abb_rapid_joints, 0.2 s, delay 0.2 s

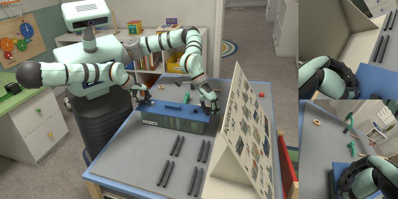R joints 128 43 -92 117 99 -44 43, 422 93 857, -1 -1 -100, 23 97 -1, 18, tips 11 23 104, 21 54 106, 5 54 105. L joints 108 74 -84 97 90 -76 85, 667 257 856, -1 1 -100, -99 -14 1, 18, tips 14 -23 104, 20 -54 105, 5 -54 105. Torso joints 96. Base. Camera 1160 -258 1364, -75 40 -52, 52 84 -11
T_ROB_R: MoveAbsJ [128.2,42.9,-92.4,117.0,98.9,-44.2,42.5], vmax, fine, tool0;
T_ROB_R: g_MoveTo 17.9;
T_ROB_R: Set_thumb [10.9,23.4,104.2];
T_ROB_R: Set_index [21.1,54.1,105.9];
T_ROB_R: Set_middle [5.4,53.8,105.0];
T_ROB_L: MoveAbsJ [108.1,73.8,-84.0,97.2,89.7,-75.9,84.8], vmax, fine, tool0;
T_ROB_L: g_MoveTo 18.4;
T_ROB_L: Set_thumb [13.9,-23.2,104.4];
T_ROB_L: Set_index [20.3,-54.0,105.3];
T_ROB_L: Set_middle [4.7,-54.5,105.0];
Set_torso [96.1];
Set_base [0.0,0.0,0.0];

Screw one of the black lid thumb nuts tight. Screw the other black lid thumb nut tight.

T_ROB_R: MoveAbsJ [144.1,32.6,-100.9,122.1,88.8,-67.4,121.2], vmax, fine, tool0;
T_ROB_R: g_MoveTo 3.2;
T_ROB_R: Set_thumb [15.9,39.3,99.3];
T_ROB_R: Set_index [18.8,43.3,102.7];
T_ROB_R: Set_middle [5.0,47.0,102.2];
T_ROB_L: MoveAbsJ [97.2,75.0,-70.8,84.5,119.4,-62.9,7.3], vmax, fine, tool0;
T_ROB_L: g_MoveTo 3.4;
T_ROB_L: Set_thumb [14.2,-39.4,99.7];
T_ROB_L: Set_index [19.1,-46.2,103.1];
T_ROB_L: Set_middle [4.6,-46.7,102.0];
Set_base [0.0,-0.1,0.0];
